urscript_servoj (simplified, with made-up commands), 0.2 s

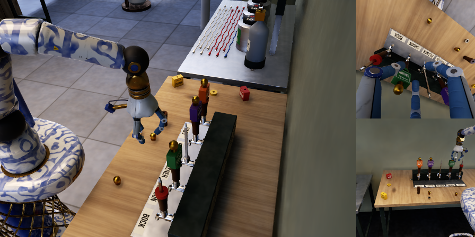R joints 13 19 36 97 -12 67 -64, 485 122 322, 1 1 -100, -1 100 0, 48, tips 0 -33 146, 27 16 145, -27 15 146. Torso joints 572. Base. Camera 816 -451 941, -28 70 -66, 94 33 -4
servoj([0.2288, 0.3285, 0.6311, 1.6942, -0.2072, 1.1738, -1.1210])
rq_move(170)
set_thumb([0.000, -0.033, 0.146])
set_index([0.027, 0.016, 0.145])
set_middle([-0.027, 0.015, 0.146])
set_torso([0.572])
set_base([0.000, 0.000, 0.0000])

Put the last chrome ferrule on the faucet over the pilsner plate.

servoj([0.1623, 0.3267, 0.6443, 1.7930, -0.2148, 1.0821, -1.0210])
rq_move(171)
set_thumb([0.000, -0.033, 0.147])
set_index([0.029, 0.017, 0.146])
set_middle([-0.029, 0.016, 0.147])
